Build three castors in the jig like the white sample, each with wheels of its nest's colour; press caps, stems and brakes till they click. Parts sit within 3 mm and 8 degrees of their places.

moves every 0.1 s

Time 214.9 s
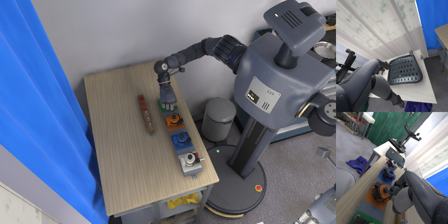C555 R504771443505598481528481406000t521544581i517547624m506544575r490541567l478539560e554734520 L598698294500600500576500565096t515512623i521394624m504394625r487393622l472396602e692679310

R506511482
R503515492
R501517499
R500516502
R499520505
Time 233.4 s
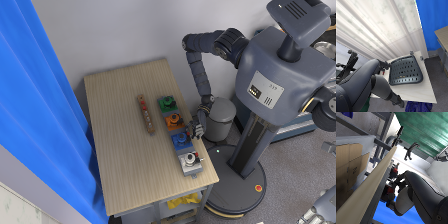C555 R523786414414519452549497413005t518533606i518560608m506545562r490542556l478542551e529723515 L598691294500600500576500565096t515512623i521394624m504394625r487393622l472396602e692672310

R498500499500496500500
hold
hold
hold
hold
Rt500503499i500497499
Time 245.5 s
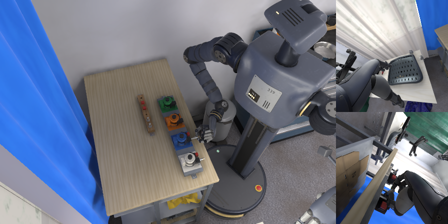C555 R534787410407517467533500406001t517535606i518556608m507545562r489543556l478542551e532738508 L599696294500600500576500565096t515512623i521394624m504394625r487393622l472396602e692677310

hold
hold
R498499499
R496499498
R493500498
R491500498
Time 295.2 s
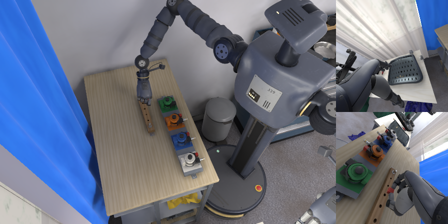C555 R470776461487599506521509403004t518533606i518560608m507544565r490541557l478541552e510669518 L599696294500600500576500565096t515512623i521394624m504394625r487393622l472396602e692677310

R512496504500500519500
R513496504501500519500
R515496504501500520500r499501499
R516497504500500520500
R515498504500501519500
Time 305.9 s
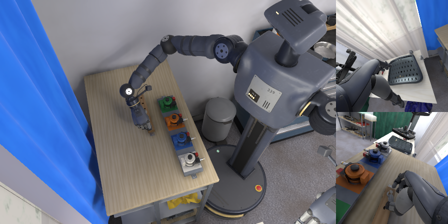C555 R475787431532594509528500404010t518529606i517565608m507543574r490540566l478539559e502715500 L598696294500600500576500565096t515512623i521394624m504394625r487393622l472396602e692677310

R501512500
R501509500
R500504501500500500500
hold
hold
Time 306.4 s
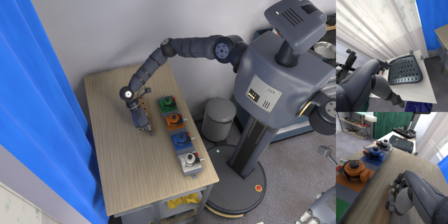C555 R475791431533594509528500404010t518529606i517565608m507543574r490540566l478539559e502717499 L598696294500600500576500565096t515512623i521394624m504394625r487393622l472396602e692677310

hold
Rt500505500i501495500
hold
Ri501494500
Rt500502500i500494500
Ri500495500
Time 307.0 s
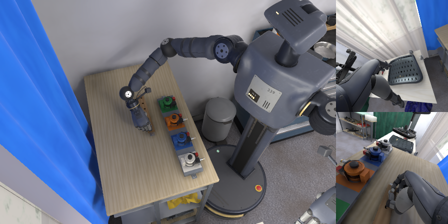C555 R475791431533594509528500404002t518534606i518558609m507543574r490540566l478539559e502717499 L598696294500600500576500565096t515512623i521394624m504394625r487393622l472396602e692677310

Rt500502500
Rt500499500i500498499
Rt501501498i501496497m500501499r500500499l501500499
Rt500503497i501494496m500500497r500500497l501500497
Rt500505497
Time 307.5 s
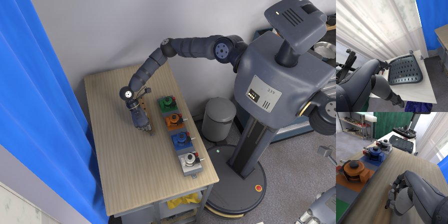C555 R475791431533594509528500404001t518534605i518557608m507543572r490540564l479539557e502717499 L598696294500600500576500565096t515512623i521394624m504394625r487393622l472396602e692677310

R500494500t500505498i501493497m500500497r500500497
R500485500m500500497r500500497l501501497
R500478502499500502500t501502500i501495498m500500497
R503478503498500506500t500501500i500497498m500500497r500500497
R507479505497500511500i501497498m500500497r500501498l500501499
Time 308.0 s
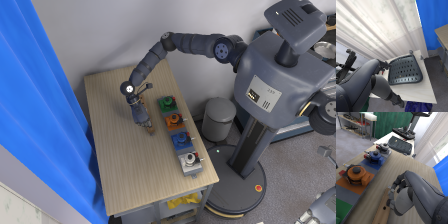C555 R475783431529595508528500404000t518534606i518556608m507543568r490540561l479540554e502711503 L598696294500600500576500565096t515512623i521394624m504394625r487393622l472396602e692677310

R512478508495500515500m500501498
R514481508494500517500
R513488506494499517500
R511493505494499518500
R510495505494500518500
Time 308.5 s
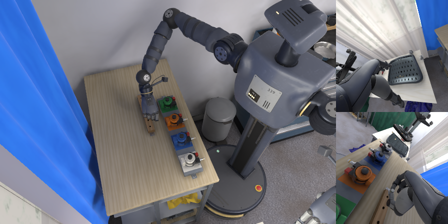C555 R481775435495600498529500404001t518534606i519556608m507544566r490541560l479541553e505687515 L598696294500600500576500565096t515512623i521394624m504394625r487393622l472396602e692677310

R511496506494500518500m500500501
R512496507494500518500
R513496507494500518500
R513496508495501517500
R513498508495500517500
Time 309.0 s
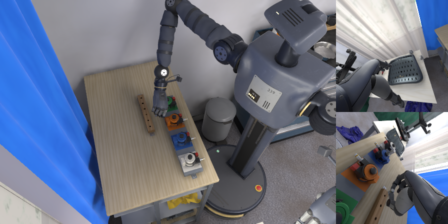C555 R486773438466593489529500404001t518534606i519556608m507544567r490541560l479541553e508669517 L598696294500600500576500565096t515512623i521394624m504394625r487393622l472396602e692677310

R512499508495500516500
R513499508495500516500e512501510
R515499510495500516500
R517500511495499517500
R519500513494500518500
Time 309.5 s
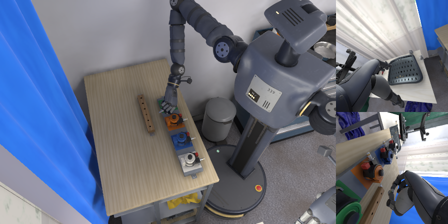C555 R493772443437575480530500405001t518534606i519556608m507544567r490541560l479541553e514669521 L598696294500600500576500565096t515512623i521394624m504394625r487393622l472396602e692677310

R523501518494500518500
R531502527495500517500
R538504534496500515500t500502499i500496498
R540506538496500514500t500503499m500500499r500501499
R537510538495500514500t501504498i501495497m500500498r500501498l500501499
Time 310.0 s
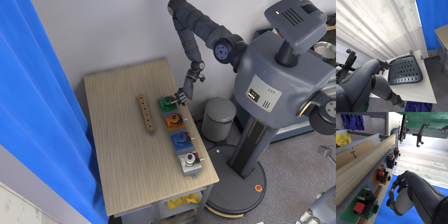C555 R509772457420554475530500405001t518534606i518556608m507544567r490541559l479541553e511675520 L598696294500600500576500565096t515512623i521394624m504394625r487393622l472396602e692677310

R529518533495500514500i501494497m500500497l500501498
R520526525496500514500t501505498r499501498
R510527515497501511500t500505498m500501498r499501498
R502522507498501507500l500500499
R499513502500500504500
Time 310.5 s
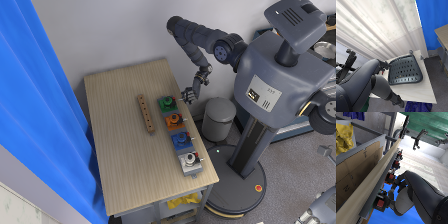C555 R518784468410534471530499405001t518534606i519556608m507545563r490543556l478542551e510699517 L598696294500600500576500565096t515512623i521394624m504394625r487393622l472396602e692677310

R499505500t500504498i501495497m500500499
R499501500t500502499i501497498
Rt500501499m500499501r500500501l501500501
Rm500499503r500499502l501499502
hold
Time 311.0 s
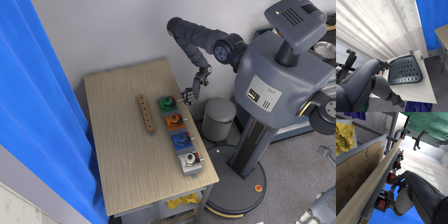C555 R518784468410533471530500405001t518534606i519556608m507544565r490542558l479541552e510700517 L598696294500600500576500565096t515512623i521394624m504394625r487393622l472396602e692677310

Rm500500502r500499502l500499502
hold
R500501499
R500505498499500502500
R499508498499500503500
R497507498
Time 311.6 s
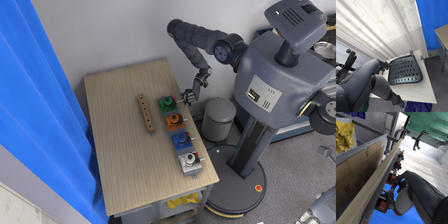C555 R518786468409531471530500405001t518534606i519556608m507544566r490541559l478540554e510703516 L598696294500600500576500565096t515512623i521394624m504394625r487393622l472396602e692677310

R496504498500500501500
hold
hold
R500500500
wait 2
R499500500500499500500
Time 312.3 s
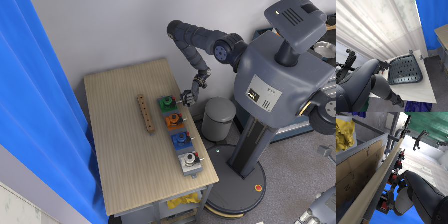C555 R517787467409530471530500405001t518534606i519556608m507544566r490541559l478540554e510704516 L598696294500600500576500565096t515512623i521394624m504394625r487393622l472396602e692677310

R498500500
R497500500500499500500
R496499499
R494499498
R492500498
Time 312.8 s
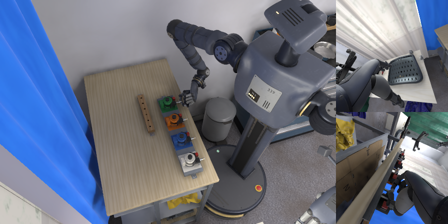C555 R515787467409530470532500405001t518534606i519556608m507544566r490541559l478540554e510703516 L598696294500600500576500565096t515512623i521394624m504394625r487393622l472396602e692677310

R490500497
R490500497
R493500498
hold
hold
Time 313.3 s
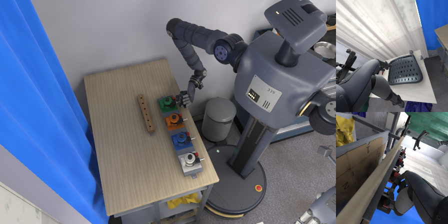C555 R511787466409530470532500405001t518535606i519556608m507544566r490541559l478540554e509701516 L598696294500600500576500565096t515512623i521394624m504394625r487393622l472396602e692677310

Rm500500501
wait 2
Ri500498499
Rt500499500i500499500m500500499
Rt500498500i500501500
Rt500497501i500503500
Rt500496500i500504500
Rt499495500i499507499m500500502r500500502l500500501
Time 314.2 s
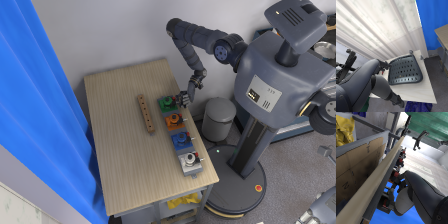C555 R511787466409530470532500405005t518531606i519559608m507544566r490541559l478540554e509701516 L598696294500600500576500565096t515512623i521394624m504394625r487393622l472396602e692677310

Rt500498500i499506500m500499505l501499503
Rm500500506l501498503
R505500501t500501500m499500505r500500502l501499503
R513500504m499500504r500500502
R519499506500498500500r500500502l500500502
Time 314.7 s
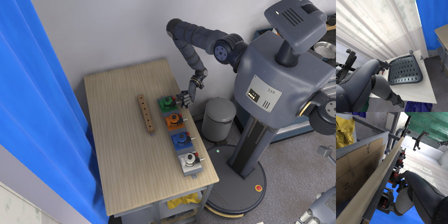C555 R512787466409530470532500405010t518529606i518565608m506544572r490541562l479539557e510702516 L598696294500600500576500565096t515512623i521394624m504394625r487393622l472396602e692677310

R520498508500495499500r500500502
R518498508500493499500i500499500r500500502l500500502
R513498507500493499500
R508499504500495500500r500499501
Rr500499501
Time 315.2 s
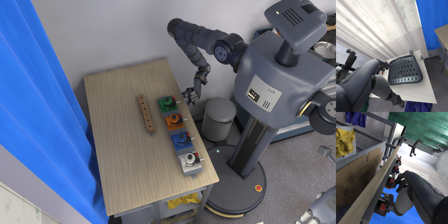C555 R522786469413531461541500409009t518529606i518565608m506543574r490541565l478539560e511702517 L598696294500600500576500565096t515512623i521394624m504394625r487393622l472396602e692677310

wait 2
Rt503501502i499503501m500500501
Rt523512503i498519508m500500514r500499505l501500501
Rt541530496i500550507m498529546r498509534l500500514
Rt543547482i504566493m498582544r494551554l492523540
Rt524555470i509556481m499602515r493595532l482564537
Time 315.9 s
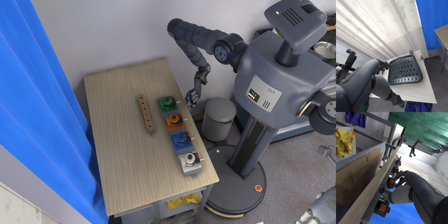C555 R522786469413531461541500409021t558555604i517612616m504571621r488549602l479540578e511702517 L598696294500600500576500565096t515512623i521394624m504394625r487393622l472396602e692677310

Rt498548470i508526485m501577486r493589502l481581509
Ri506509492r499552482l487560486
Rt493511492i502499502m500507494r501514490l497521488
Rt497495504i495478518m499479513r501494504l499504496
Rt494479512i491445528m499431515r503451516l501484510
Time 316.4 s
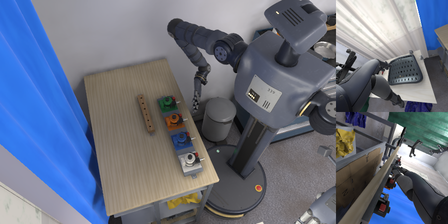C555 R522786469413531461541500409023t559601576i524635606m504643612r483636606l459618590e511702517 L598696294500600500576500565096t515512623i521394624m504394625r487393622l472396602e692677310

Rt483465512i492421521m501403481r505412493l510442510
Rt471455502i497432506m503423454r506418461l517423481
Rt473462495m502465454r506454447l515441463
Rt481478495i501484497l510478462
Rt490489496i500496499m500499493
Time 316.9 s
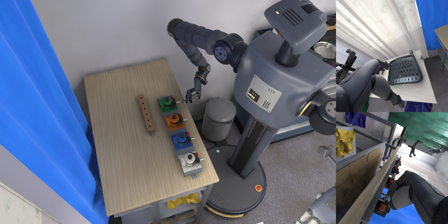C555 R522786469413531461541500409000t526549583i517551625m506543577r490541570l477538566e511702517 L598696294500600500576500565096t515512623i521394624m504394625r487393622l472396602e692677310

Ri500496499r500499496l501500493
R497500499t498497498i501496499r500500499
R490500497i500499500
R485500496
R484501496
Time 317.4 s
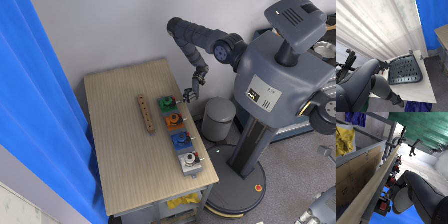C555 R518786468414531460542500409000t521544580i517548625m506543575r490540566l478538559e510700517 L598696294500600500576500565096t515512623i521394624m504394625r487393622l472396602e692677310

R483502497
R479503497
R477503498
hold
R484502499i500498499
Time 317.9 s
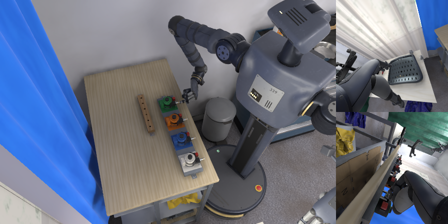C555 R517786468414532460543500409000t521544580i517550625m506543575r490540566l478538559e510699517 L600696294499600500576500565096t515512623i521394624m504394625r487393622l472396602e692677310

R494501500 L493500500
R502500507
R506499518 L496500500
R501499521i500501500
R489500516i500501500
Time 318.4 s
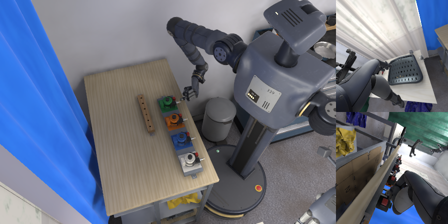C555 R518786473414531460542500409000t521544580i518546624m506543575r490540566l478538559e510700517 L598696294500600500576500565096t515512623i521394624m504394625r487393622l472396602e692677310

R481500506i500501501
R480501499 L499500500
R481501496
R483502496i500501501 L499500499
R480502496i499500500
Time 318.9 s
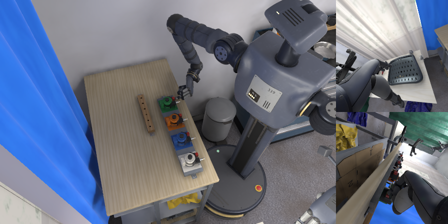C555 R511786474414532460542500409000t521544580i518545623m506543575r490540566l478538559e510696518 L599696294500600500576500565096t515512623i521394624m504394625r487393622l472396602e692677310

R476503496i499502501
R474503496i499503501
R473503495 L493501499
R478503495i499504501
R487502497
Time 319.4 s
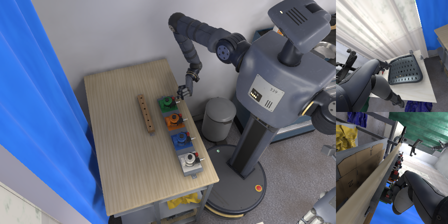C555 R511787474414532460543500409000t521544580i518545624m506543575r490540566l478538559e510696518 L601696294499600500576501565096t515512623i521394624m504394625r487393622l472396602e693677310

R498499499i499505502
R511494502i499505502
R519484504i499506502 L496500499
R521472505i500501500
R517465505i500497499 L503500500
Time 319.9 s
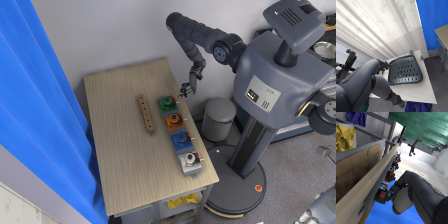C555 R515782475414531460542500409000t521544580i517551625m506543575r490540566l478538559e510693518 L598696294500600500576500565096t515512623i521394624m504394625r487393622l472396602e692677310

R514465504
R509471503
R506479502
R503487501
hold
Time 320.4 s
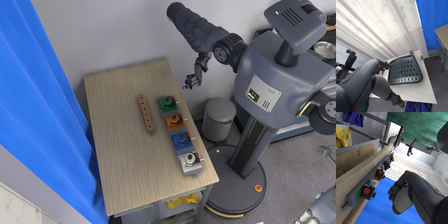C555 R521766477413531461541500409000t521544580i517547624m506543575r490540566l478538559e510682520 L598696294500600500576500565096t515512623i521394624m504394625r487393622l472396602e692677310

hold
R500500500 L501500500
hold
Rt500500502i499504501
Rt499499516i498518504m500501511r500499505l500500501
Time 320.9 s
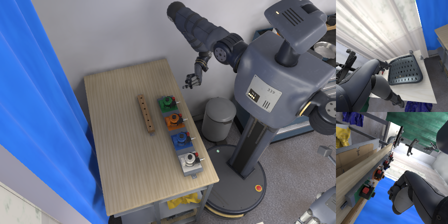C555 R521766477413531461541500409000t521544580i517547624m506543575r490540566l478538559e510682520 L598696294500600500576500565096t515512623i521394624m504394625r487393622l472396602e692677310

Rt496482538i498537505m499511532r499501525l501497514
Rt494454541i501549501m498540547r498528550l499511539
Rt495449526i502539498m498559538r497556549l495544547
Rt497460506i502527495m499551518r499557529l494566527
Ri504512497m500526502r499541505l496551505
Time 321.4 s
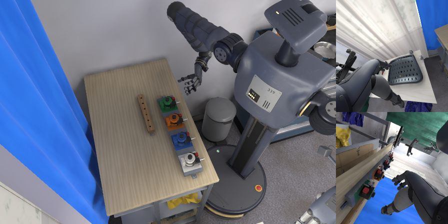C555 R521766477413531461541500409088t515495625i518599626m504597626r488587624l474577610e510682520 L598696294500600500576500565096t515512623i521394624m504394625r487393622l472396602e692677310

Rm500510499r500520498l499526493
Rr500509498l500509496
Rl500505497
hold
hold
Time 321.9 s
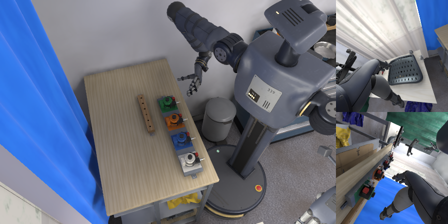C555 R521766477413531461541500409096t515488623i521605624m504606625r488607621l473602603e510682520 L598696294500600500576500565096t515512623i521394624m504394625r487393622l472396602e692677310

hold
hold
Rl499503498
hold
hold
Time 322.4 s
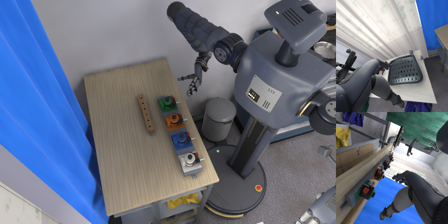C555 R521766477413531461541500409096t515488623i521605624m504606625r488607621l473601604e510682520 L598696294500600500576500565096t515512623i521394624m504394625r487393622l472396602e692677310

hold
hold
hold
hold
hold
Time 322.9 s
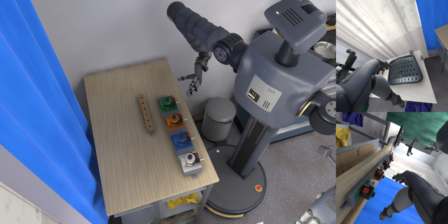C555 R521766477413531461541500409096t515488623i521605624m504606625r488607621l473601604e510682520 L598696294500600500576500565096t515512623i521394624m504394625r487393622l472396602e692677310

done
